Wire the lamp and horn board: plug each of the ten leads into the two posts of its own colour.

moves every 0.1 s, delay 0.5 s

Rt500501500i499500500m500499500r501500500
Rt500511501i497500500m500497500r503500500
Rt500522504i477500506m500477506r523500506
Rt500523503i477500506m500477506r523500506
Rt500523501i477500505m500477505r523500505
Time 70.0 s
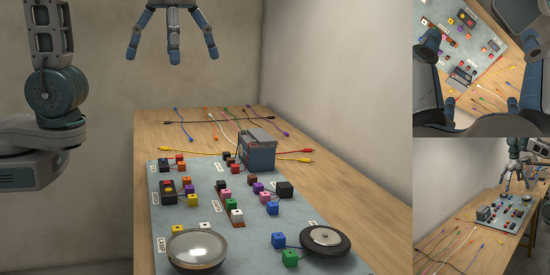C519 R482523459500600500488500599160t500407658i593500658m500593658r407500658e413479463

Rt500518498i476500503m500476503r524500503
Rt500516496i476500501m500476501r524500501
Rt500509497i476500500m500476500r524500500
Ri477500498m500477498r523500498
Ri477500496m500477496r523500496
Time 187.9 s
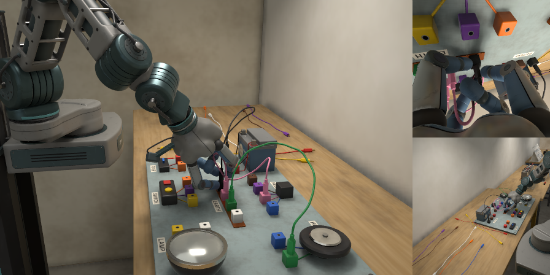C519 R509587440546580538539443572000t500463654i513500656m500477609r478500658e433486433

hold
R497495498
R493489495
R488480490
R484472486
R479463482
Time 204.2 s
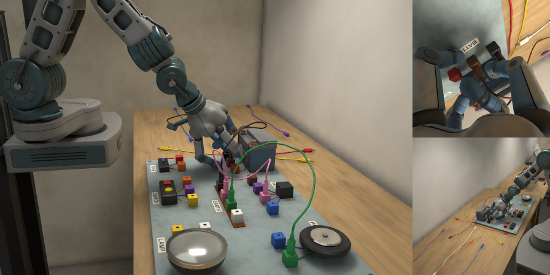C519 R516585475555579528570438537009t500449657i522500658m500477609r477500657e432479454

R514468529503525522500
R518474535503529522500
R520478540502532520500
R523483546502535518500
R525489551502537515500
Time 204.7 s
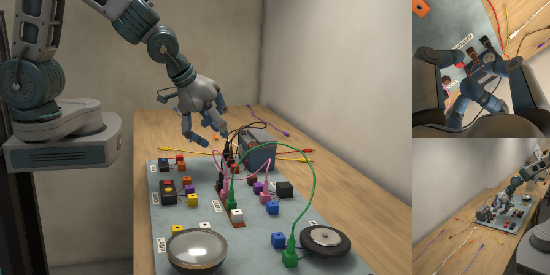C519 R510568475546586523583449523009t500449657i522500658m500477609r477500657e420474456

R526495554502538512500e553515534
R527499557501540509500
R527503557501541508500
R528508557500541507500
R526518553499540506500
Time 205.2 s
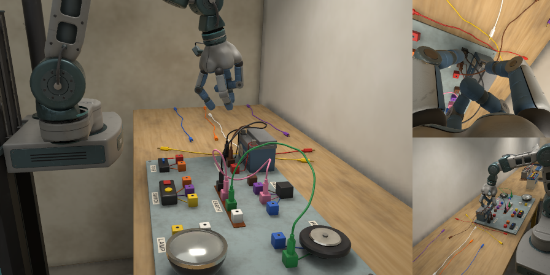C519 R519556495521597509593483468009t500449657i522500658m500477609r477500657e443476465

R523527550497540504500
R521537544496537503500
R518543538496534502500
R514542529496528501500
R511536522497522500500e520529527
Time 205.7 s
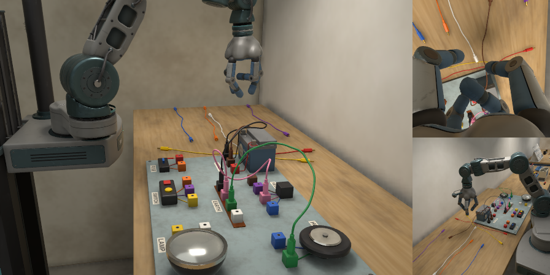C519 R533557525507600500549497413009t500449657i522500658m500477609r477500657e471486489

R508526515498516499500
R505517508499510499500
R503508503
R501503501500501500500
R500500500
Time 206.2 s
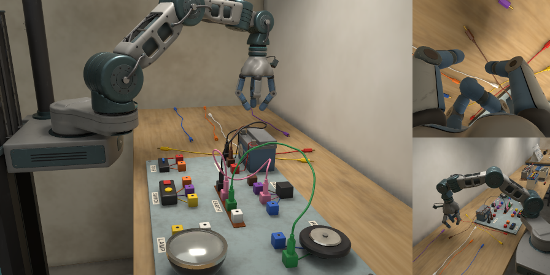C519 R542577545498600491490491401009t500449657i522500658m500477609r477500657e488502510

hold
hold
hold
R500505500
R500512500
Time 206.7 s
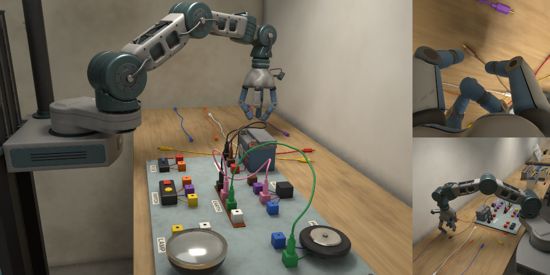C519 R544583548497599490477489403009t500449657i522500658m500477609r477500657e490506513

R501519500
R501523500
R500521500
R500516500
R500512499
R500510499
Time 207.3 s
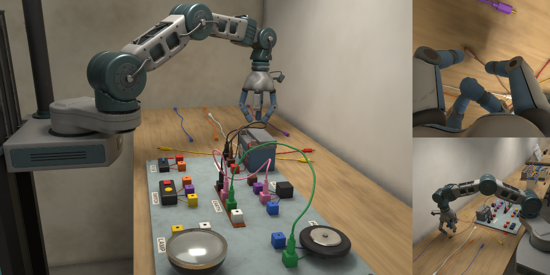C519 R545588548497599490477489403009t500449657i522500658m500477609r477500657e491508513

R500506500
hold
Rt500499500
hold
Rt500498501
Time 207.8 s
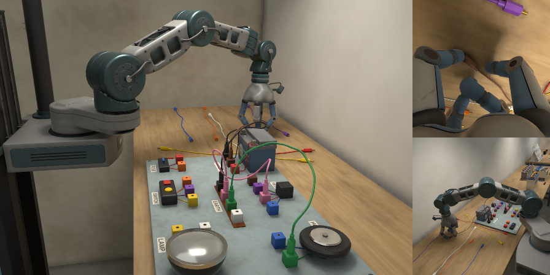C519 R545596549497599490477489403009t500449657i522500658m500477609r477500657e492512513

hold
hold
Rt500498501i491500500r509500500
hold
Ri490500499r509500500
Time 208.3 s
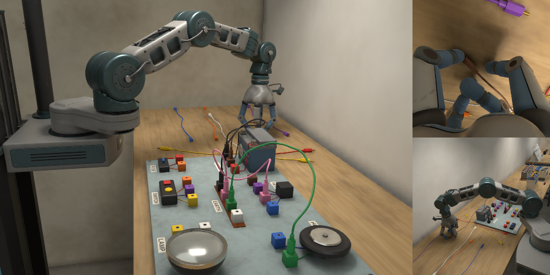C519 R545596549497600490477490403009t500448658i522500658m500477609r477500657e492512513

Rt500499500i491500498r510500499
Rt500499499
Rt500500499
Rt500500499
hold
hold
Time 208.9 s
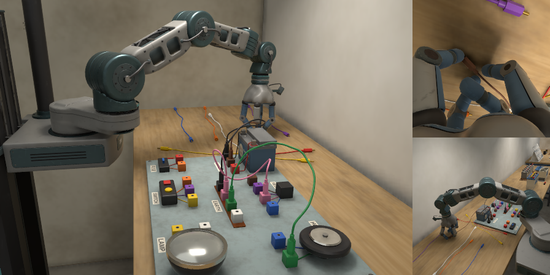C519 R545596549497600491477490403010t500448658i512500657m500477609r487500657e492512513

R500495500t500500501
R500488500t500499502
R500480500t500500502
R500475499t500500501
R500477500t500501499
R500483500
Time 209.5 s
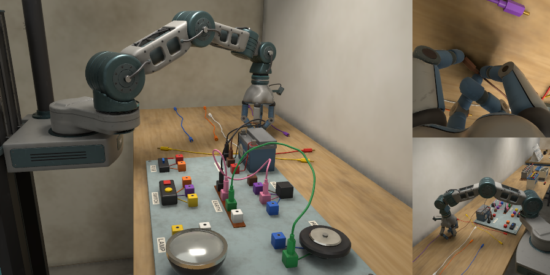C519 R545596549497599490477490403009t500449657i510500657m500477609r490500657e492511513

R499491501
hold
hold
hold
hold
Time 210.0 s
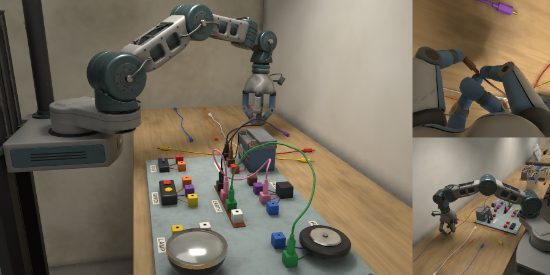C519 R545586548497599490477490403009t500449658i510500657m500477609r490500657e490506513

Rt500511500
Rt500519502
Rt500519502
Rt500520500
Rt500515498
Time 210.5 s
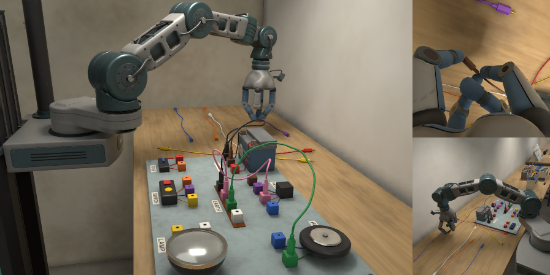C519 R545584549497599490477489403009t500449657i510500657m500477609r490500657e490506513

hold
Rt500509498
Rt500505499
Rt500501500
Rt500497501
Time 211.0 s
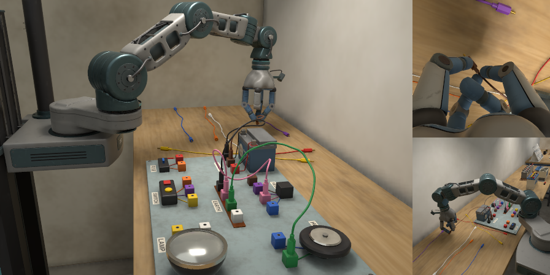C519 R545584549497599490477489403000t500473659i510500657m500477609r490500657e490506513

Rt500494501
Rt500497501
Rt500499500
Rt500502500
hold
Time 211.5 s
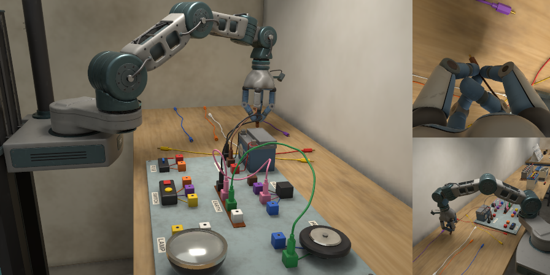C519 R545584549497599490477489403000t500482657i510500657m500477609r490500657e490506513

R500499499500499500500
R499494498501496500500
R498486496501492500500
R496475493502485501500
R494465490503478501500e489483485
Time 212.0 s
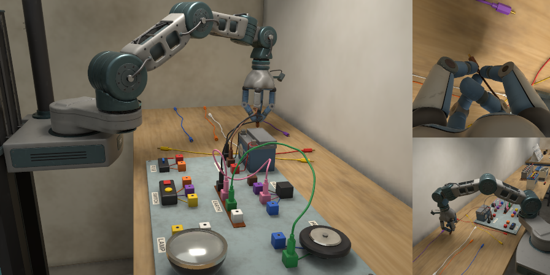C519 R545584549497599490477489403000t500479658i510500657m500477609r490500657e490506513

R492454486504471501500
R491447483505466501500
R487448477504462501500
R483454469503459501500
R477466460502458501500
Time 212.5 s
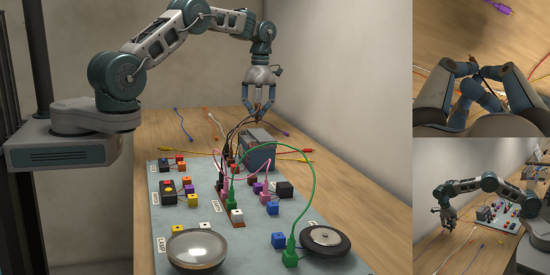C519 R544577546498600492494492401000t500480658i510500657m500477609r490500657e487500509

R472479453502458501500
R470490449501460501500
R469496447500462501500
R469500447499462501500
R468500446499462502500
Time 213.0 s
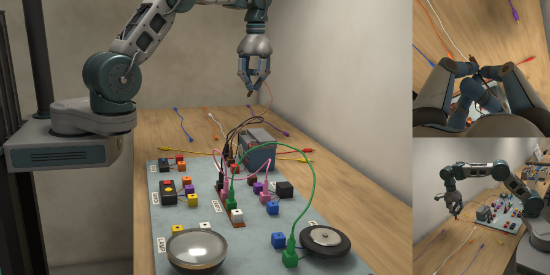C519 R536551534501600499558498419000t500480658i510500657m500477609r490500657e475485492

R468500446500463502500
R469500446500463501500
R473500445500462500500
R480500444500462501500
R495501443501462500500
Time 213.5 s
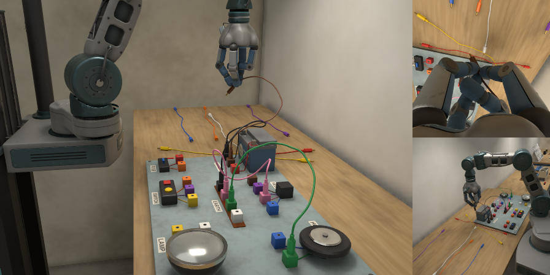C519 R520547507501600500598499478000t500480658i510500657m500477609r490500657e454477472

R510501444503463498500e497506484
R521503453509467494500
R526505463514472490500
R528508470517477488500
R526510475519481487500
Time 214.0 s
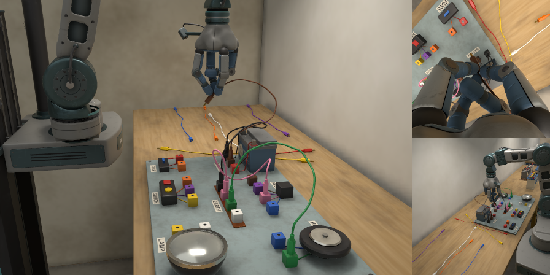C519 R507547478500600501589499546000t500480658i510500657m500477609r490500657e437474459

R523514478520486486500
R520518480521490486500
R516520484520494487500
R513522488519497489500
R509526492514499493500
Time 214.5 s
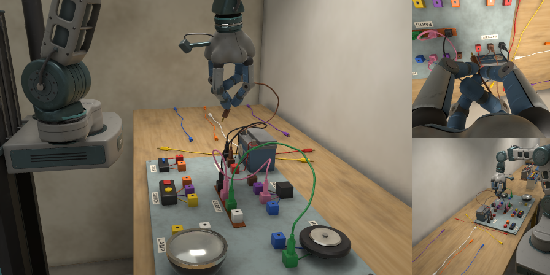C519 R519550457510596524552474582000t500480658i510500657m500477609r490500657e446480446

R505530496508499496500
R502531499503500498500
R500530500
R500525500
R500518500500500500500
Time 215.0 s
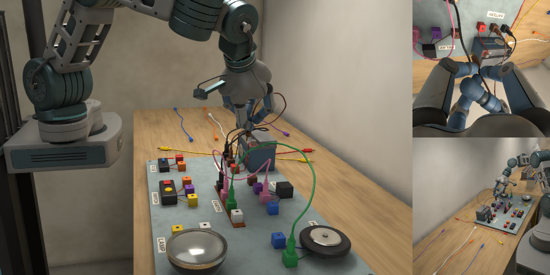C519 R528560448525578557530438572000t500480658i510500657m500477609r490500657e455491429

R500509500
hold
hold
R500500501498501498500
R499500500497502496500
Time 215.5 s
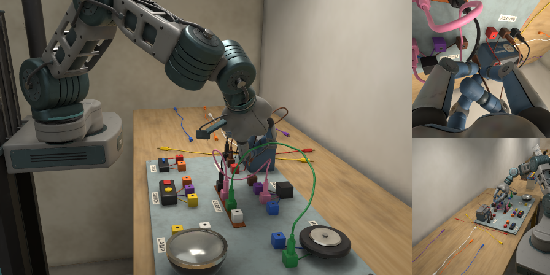C519 R529574448527574561528433569000t500480658i510500657m500477609r490500657e457497426

R498500500495503493500e481494507
R499501500494504492500
R498500501495504492500
R499500501496503494500
hold
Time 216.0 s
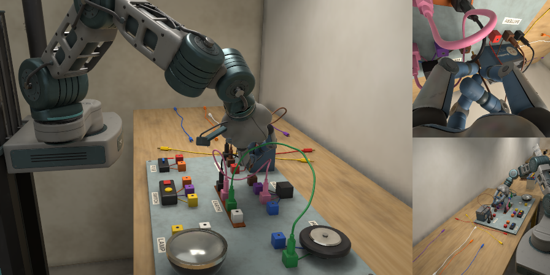C519 R529576448529575560527434570000t500480658i510500657m500477609r490500657e455496427

hold
hold
hold
hold
hold
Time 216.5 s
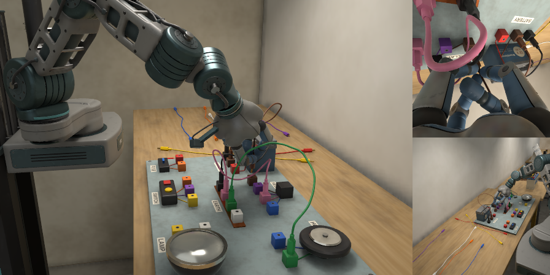C519 R528576448541575552524437574000t500480658i510500657m500477609r490500657e447492431

R501502497
R501504495
R502504491
R502501490
R501500496
R499499504
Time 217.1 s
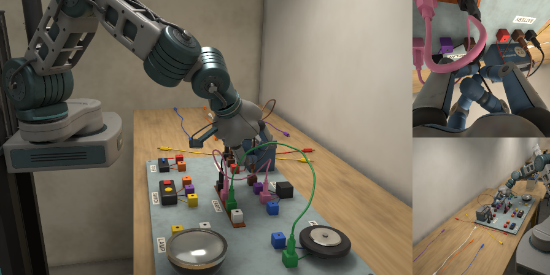C519 R528576447541575552524437574000t500480658i510500657m500477609r490500657e447493430

R499499509
R498499509
hold
hold
R500500500
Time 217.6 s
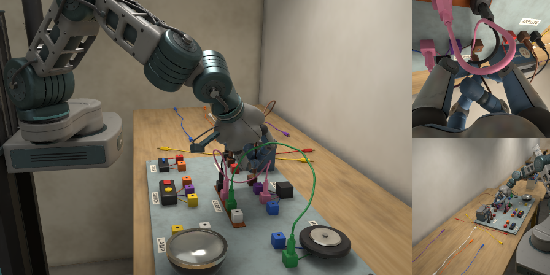C519 R529578444541575552524437574000t500480658i510500657m500477609r490500657e448494429

hold
hold
R500502501
R501505501
R501506501
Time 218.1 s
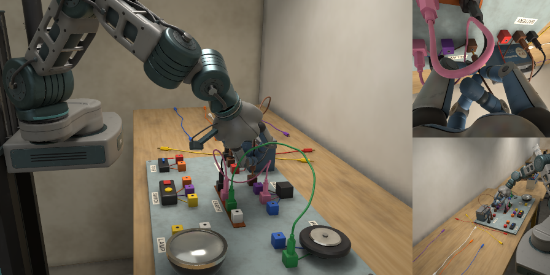C519 R528577447541575551524437574000t500480658i510500657m500477609r490500657e447493430

R500505500
R499503500t500500499
R500502500t500499499
hold
hold
hold
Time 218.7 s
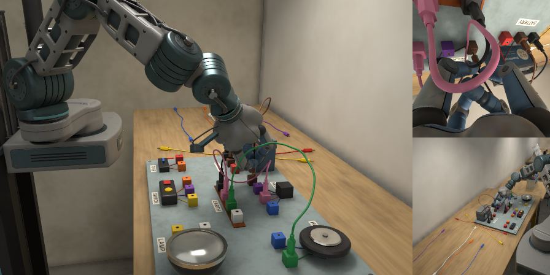C519 R529579447541575552524437574000t500480658i510500657m500477609r490500657e448493430

R498502500499500498500t500500501
R497504500499501497500
R498507500i497500499
R499510500
R501513500t500501500i496500499
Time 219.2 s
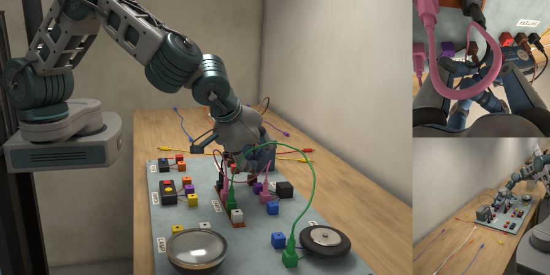C519 R529579447541575552524437574000t500479657i510500657m500477609r491500657e448493430

R500514500i495500498r503500498
R500514501i493500497r506500496
R500513501t500501499i491500496r510500494
R501510500i491500496r515500491
Rt500500499i491500496r519500489
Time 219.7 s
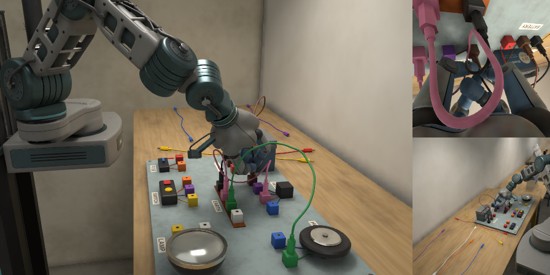C519 R528582447544574551522437574000t500480658i509500657m500477609r490500658e447494430

hold
hold
Rt500500501i499500500r507500498
Rt500500502i509500500r493500499
Rr491500500
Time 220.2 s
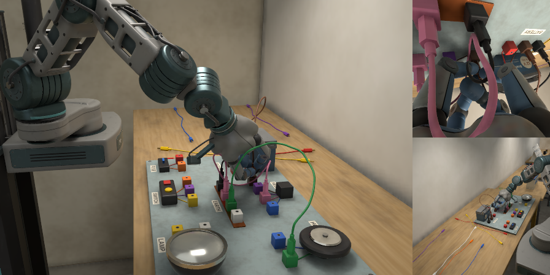C519 R528584448544574551522436574000t500480657i508500656m500477609r488500658e448495429

Rt500500502i509500500r491500500
Ri509500499r490500499
Rt500495502i508500500r497500500
Rt500492501i504500500r501500500
Rt500490501i500500501
Rt500488501
Rt500488502
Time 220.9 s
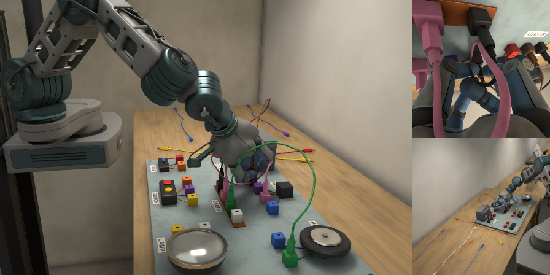C519 R528586447543575550523437574000t500483658i516500656m500477609r479500658e449496429

Rt500489503r501500500
Rt500495504
Rt500497505
R500503499t500500505
Rt500500504
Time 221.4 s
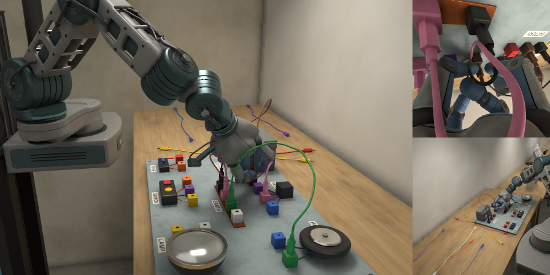C519 R528586448544575550522437574000t500479656i521500656m500477609r479500658e449495429

R501503502t500499503
R501502503t500497501
R498498500t500494499
R495492496t500492496
R489482488t500496496
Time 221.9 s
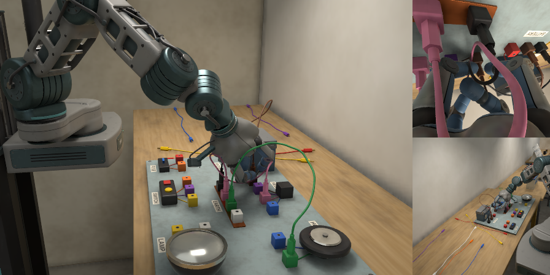C519 R528586447544575550523437574000t500481659i521500656m500477609r479500658e448495429

R484472481t500501499i501500501r499500500
R480464476t500503501
R478457474498500501500t500503501
R483449480493498503500
R491442491487497505500
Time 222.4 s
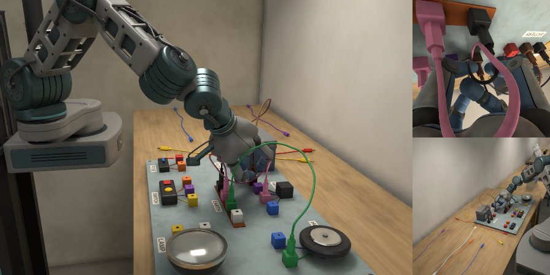C519 R526584445543575550523437574000t500477657i521500656m500477609r479500658e446494429

R501441506482496507500
R509444520480495508500e502484530
R516455535483494507500
R521468547486493506500
R524482554490493504500
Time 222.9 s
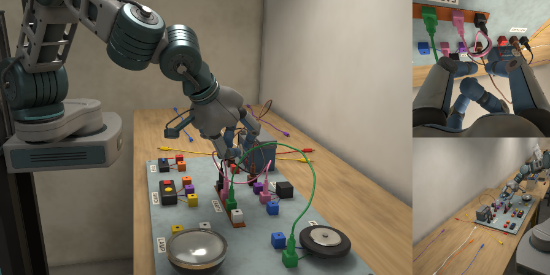C519 R516561434541579545524443579000t500479657i522500657m500477609r478500658e434483432

R525493558494494502500
R524498558496494501500
R524500557497494500500
R525500558497494500500
R524500557497494500500
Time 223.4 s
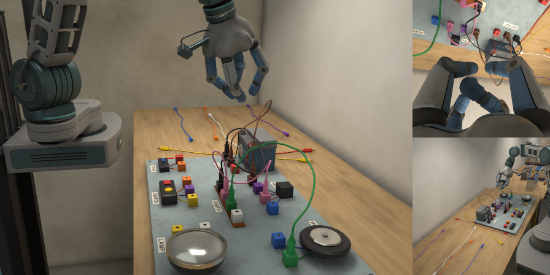C519 R523538449528593523520471594000t500480657i522500657m500477609r478500658e439478447

R524500557497494501500
R524500557497494501500e534511526
R524500557497495500500
R524501557497495500500
R524501557497494501500
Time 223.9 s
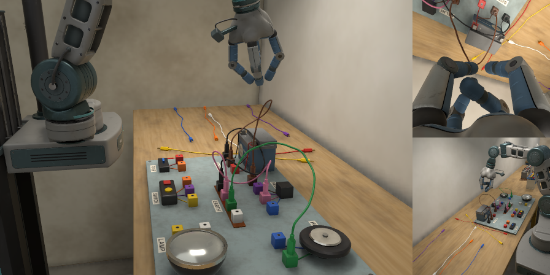C519 R536537479523595519510478597000t500480657i522500657m500477609r478500658e453479458

R525504556497494501500
R524510555497494501500
R523517553497494502500
R521528549497494503500
R520537544498494504500
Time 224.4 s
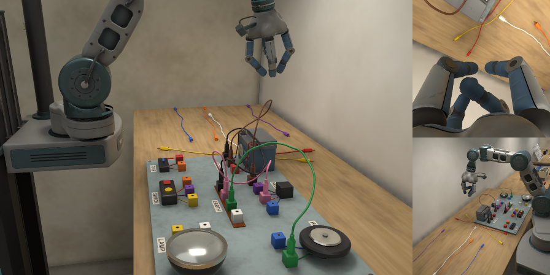C519 R548538510520597516500484599000t500480657i522500657m500477609r478500658e473484475

R517543537499495505500
R515548533499495505500
R514551530499495505500
R513549528499496505500
R511544525499496504500
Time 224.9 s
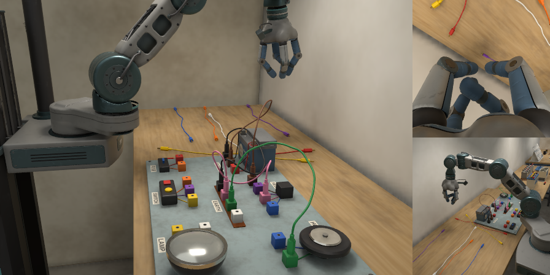C519 R560548537513598512489489599000t500480657i522500657m500477609r478500658e492494497

R509536520499497503500
R506525513500498502500
R505515509500499501500
R503507505
hold
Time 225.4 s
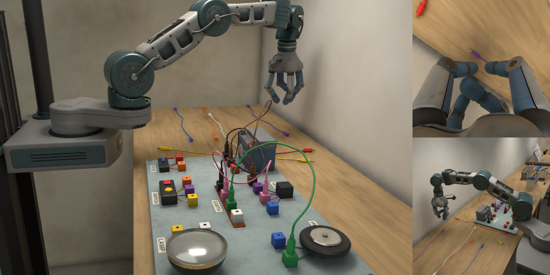C519 R567571553502599510482490598000t500480657i522500657m500477609r478500658e504506511

hold
hold
hold
hold
Rt500480500
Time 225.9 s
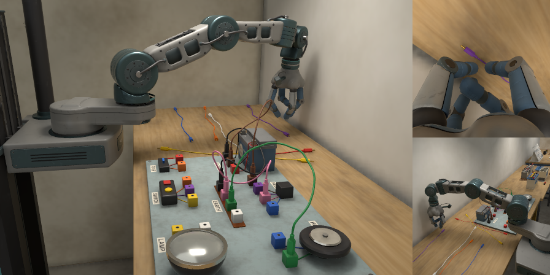C519 R570584560497600509479490597000t500480657i522500657m500477609r478500658e509515519

hold
Rt500479500
Rt500483500
hold
hold
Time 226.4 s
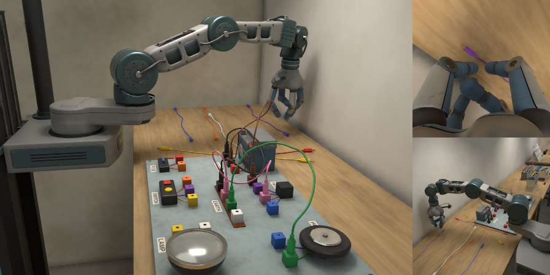C519 R570583560498600510479490597000t500475657i522500657m500477609r478500658e509515519

Rt500498500
hold
hold
R500506500500498500500
R499512500500497500500
